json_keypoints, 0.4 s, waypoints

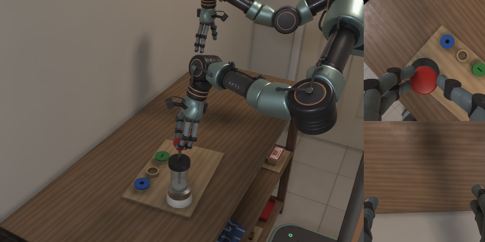R 615 -86 307, 0 0 -100, 0 100 0, 126, tips 0 -75 146, 12 74 147, -12 74 147. L 429 485 240, 22 22 -95, 70 -71 -1, 29, tips 0 24 145, 12 -21 146, -12 -23 146. Base. Camera -33 1335 928, 40 -74 -54, -88 -47 0
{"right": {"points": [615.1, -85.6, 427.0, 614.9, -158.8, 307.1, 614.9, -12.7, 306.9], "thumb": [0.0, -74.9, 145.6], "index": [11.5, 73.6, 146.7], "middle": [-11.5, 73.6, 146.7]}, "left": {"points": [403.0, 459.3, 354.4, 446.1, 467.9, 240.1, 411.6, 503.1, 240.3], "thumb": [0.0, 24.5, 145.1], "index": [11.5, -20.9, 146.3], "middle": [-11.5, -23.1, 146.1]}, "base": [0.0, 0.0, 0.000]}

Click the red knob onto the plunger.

{"right": {"points": [615.4, -85.0, 426.5, 615.3, -158.1, 306.6, 615.3, -12.0, 306.5]}, "left": {"points": [401.9, 459.6, 351.2, 439.8, 473.8, 237.0, 416.5, 497.3, 237.0], "thumb": [0.0, 9.4, 140.5], "index": [11.5, -10.4, 143.1], "middle": [-11.5, -11.7, 143.1]}, "base": [0.1, 0.7, 0.000]}
